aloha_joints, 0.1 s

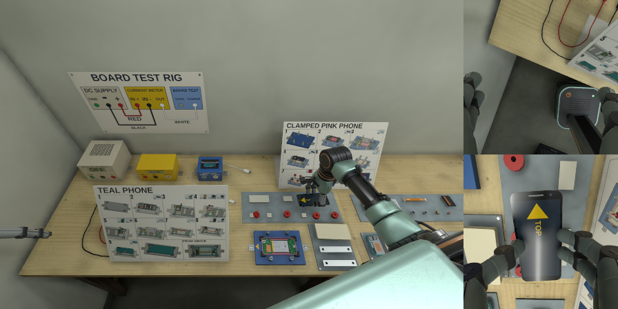R joints 1 37 83 37 -86 12, 418 -471 87, 0 0 -100, 96 -27 0, 36, tips 0 -27 146, 12 26 147, -12 26 147. L joints 10 49 113 52 -105 108, 466 407 310, 17 0 -98, 0 -100 0, 126, tips 0 75 145, 12 -74 147, -12 -74 147. Torso joints 879. Base. Head -20 49. Camera 126 -27 833, 61 -22 -76, -34 -94 0
[0.183, 0.863, 1.976, 0.907, -1.835, 1.886, 1.00, 0.000, 0.075, 0.145, 0.012, -0.074, 0.147, -0.012, -0.074, 0.147, 0.023, 0.646, 1.452, 0.648, -1.501, 0.205, 0.29, 0.000, -0.027, 0.146, 0.012, 0.026, 0.147, -0.012, 0.026, 0.147, 0.879, 0.000, 0.000, 0.000, -0.347, 0.856]

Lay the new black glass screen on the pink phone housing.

[0.185, 0.861, 1.974, 0.905, -1.836, 1.884, 1.00, 0.000, 0.075, 0.145, 0.012, -0.074, 0.147, -0.012, -0.074, 0.147, -0.077, 0.596, 1.628, 0.611, -1.557, 0.325, 0.17, 0.000, -0.019, 0.143, 0.012, 0.020, 0.145, -0.012, 0.021, 0.145, 0.879, 0.000, 0.000, 0.000, -0.345, 0.857]
